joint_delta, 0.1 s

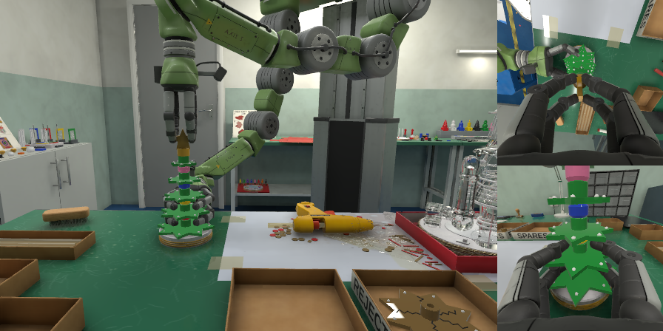R joints -1 6 6 56 121 -57 -12, 600 -4 52, 67 74 -6, 74 -67 0, 30, tips 18 -23 146, 18 23 146, -18 23 146, -18 -23 146. L joints -21 31 48 30 125 141 18, 603 -1 218, 0 0 -100, 62 78 0, 3, tips 19 8 146, 18 -11 146, -18 -8 145, -18 11 145. Torso joints 718. Base. Camera 936 532 270, -69 -70 -18, -72 70 1

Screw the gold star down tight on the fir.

R501508490485509494487501t500500500i500500500m500500500r500500500 L501497531455524466281497t500491496i500514494m500514494r500487494 T502 B500500500
